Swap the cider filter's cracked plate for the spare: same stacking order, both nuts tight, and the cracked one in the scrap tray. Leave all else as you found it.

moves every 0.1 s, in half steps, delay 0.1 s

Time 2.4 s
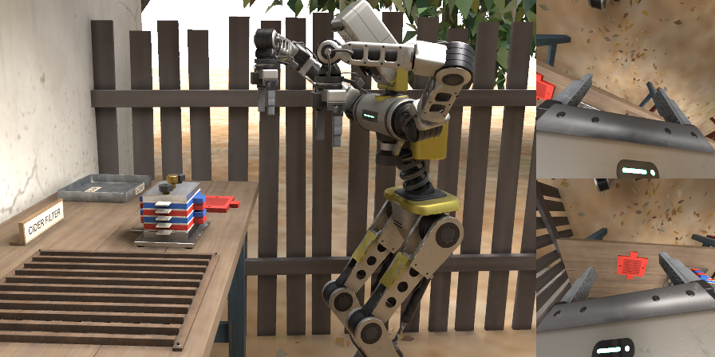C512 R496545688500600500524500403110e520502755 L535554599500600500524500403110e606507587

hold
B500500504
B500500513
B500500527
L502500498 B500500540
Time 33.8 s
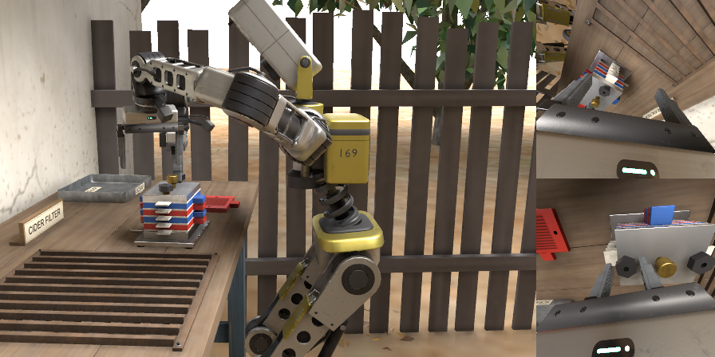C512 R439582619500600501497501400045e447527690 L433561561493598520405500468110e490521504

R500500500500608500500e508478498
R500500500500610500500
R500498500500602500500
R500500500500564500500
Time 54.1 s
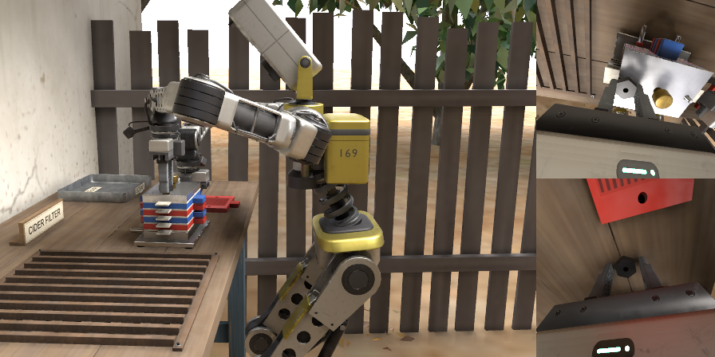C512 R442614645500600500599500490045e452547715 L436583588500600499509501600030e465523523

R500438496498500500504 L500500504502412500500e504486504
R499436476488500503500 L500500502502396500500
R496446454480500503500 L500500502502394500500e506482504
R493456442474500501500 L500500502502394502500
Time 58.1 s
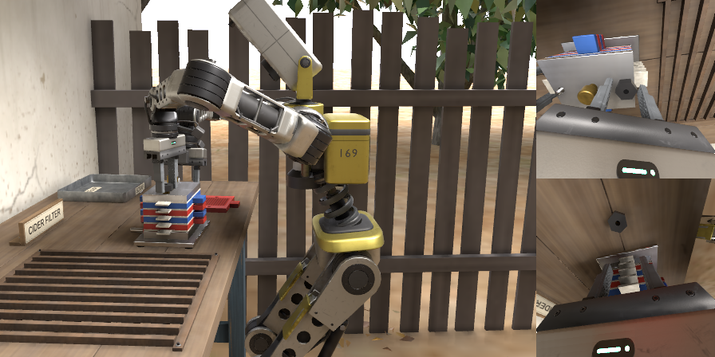C512 R440597632498598480599500490049e452543714 L436582589500600500450500413044e467516525

L500500500500608500500
L500500500500608500500e494518496
L500500500500608500500
L500500500500608500500
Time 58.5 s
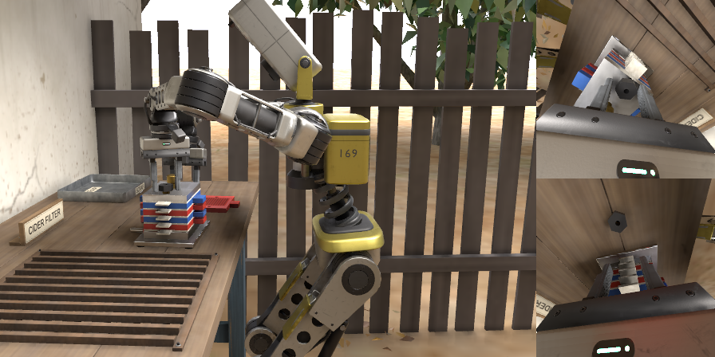C512 R440597632498598480599500490049e452543714 L436582589500600500403500477044e466520523

L500500500500608500500e496514496
L500500500500606500500
L500500500500606500500
L500502500500608500500e496512498
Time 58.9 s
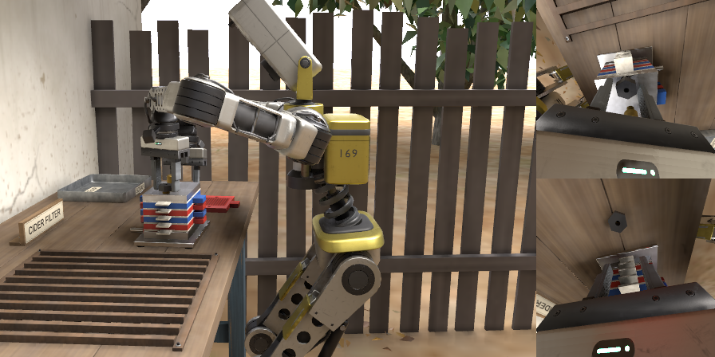C512 R440597632498598480599500490049e452543714 L436582589500600500416500555044e465523522

L498500500500608500500
L500500500500608500500
L500500500500608500500e498512496
L500500500500608502500
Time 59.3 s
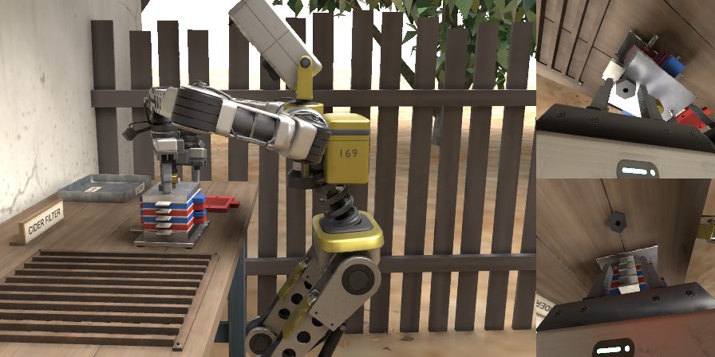C512 R440597632498598480599500490049e452543714 L436582589500600500483500599044e464527522

L500500500500608500500
L500500500500600500500e498510498
L500500500500562500500
hold
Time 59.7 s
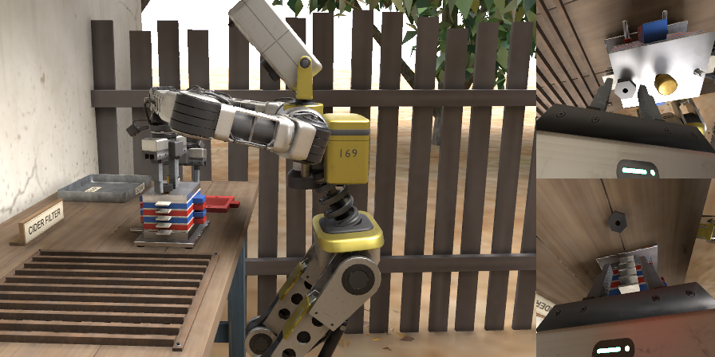C512 R440597632498598480599500490049e452543714 L436582589500600500555500583044e463529522

hold
L500500500500500500500
L500500500500500500460
L500500500500500500460
L500500500500500500464
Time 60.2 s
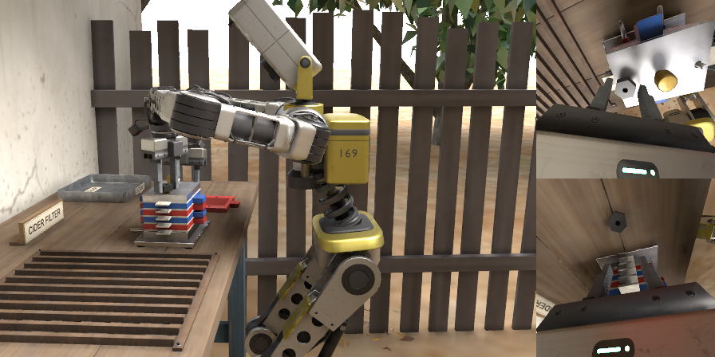C512 R440597632498598480599500490049e452543714 L436582588500600500558500581036e463530522

L500500502
L500500502500476500500
L500500502500434500500
L500500502502406500500e504488500
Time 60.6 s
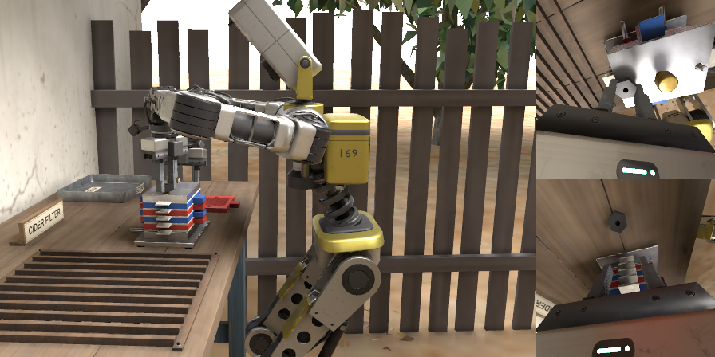C512 R440597632498598480599500490049e452543714 L436582588500600500552501585030e463529522

L500500502500398500500
L500500502500398500500
L500500500500398500500e506486500
L500500500500396500500
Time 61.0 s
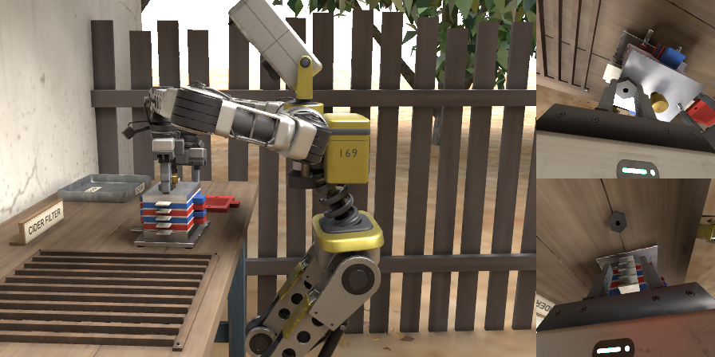C512 R440597632498598480599500490049e452542714 L436582589500600500481500598030e463527522

L500500500500396502500
L500500500500396502500e506482502
L500500500500396502500
L500500500500398502500
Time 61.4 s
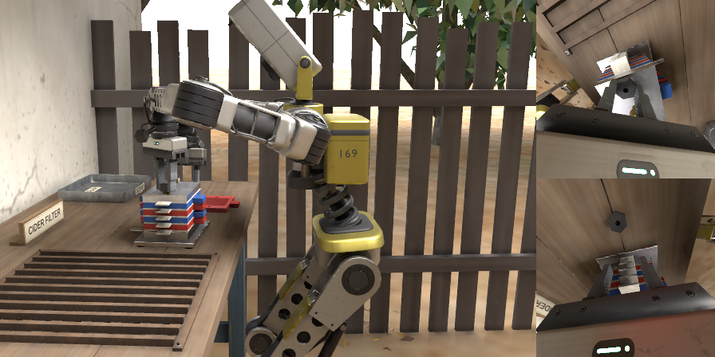C512 R440597632498598480599500490049e452543714 L436582589500600500417500556030e464524523

L502500498500398502500e506482504
L502500498500396502500
L502500498500396502500
L502500498500398500500e506480506
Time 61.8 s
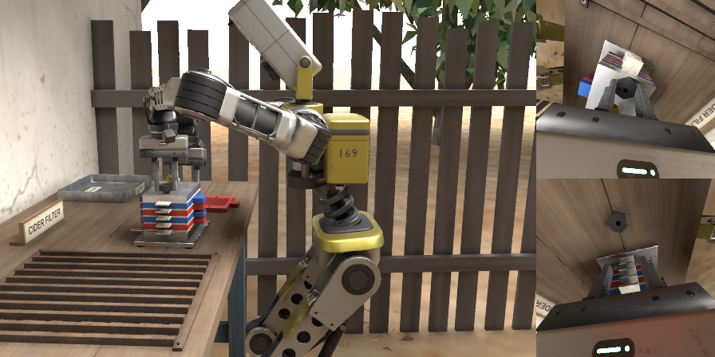C512 R440597632498598480599500490049e452543714 L436582589500600500402500481030e466520523

L502500498498398500500
L504500500498398500500
L504500500498396500500e508478508
L504500500498396500500
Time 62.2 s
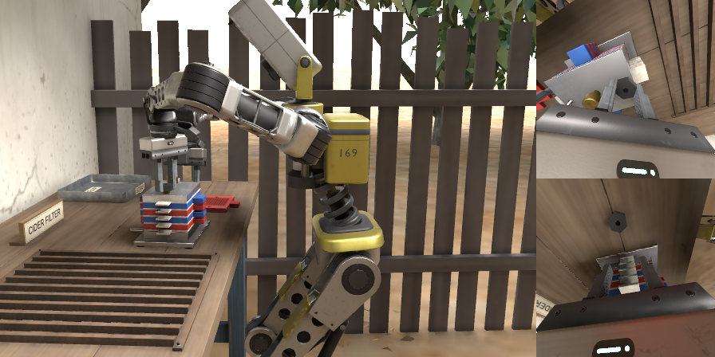C512 R440597632498598480599500490049e452542714 L435582589500600500443500418030e467517524

L504500500498398500500
L504500500498398500500e508476510
L504500500498398500500
L504500502500398500500e509474514
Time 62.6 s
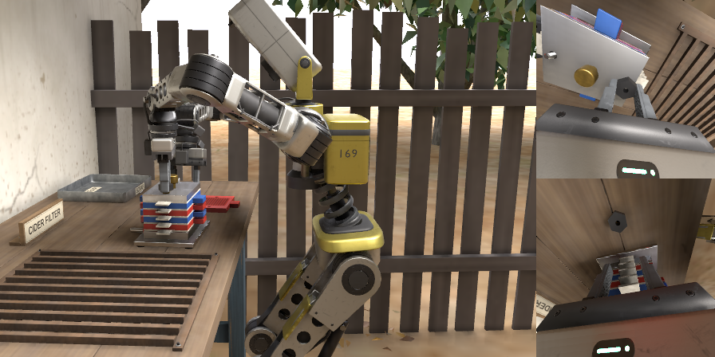C512 R440597632498598480599500490049e452543714 L435582588500600500518500402030e469512526

L504500502500398500500
L504500502500398500500
L504500502500396500500e509472518
L504500502500396498500
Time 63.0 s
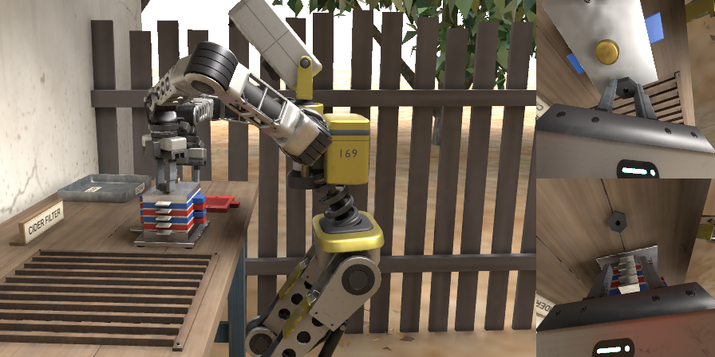C512 R440597632498598480599500490049e452543714 L436582588499600500582501443030e471507528

L504500502500398498500
L502500502500422500514e509478518
L502500504500462500500
hold
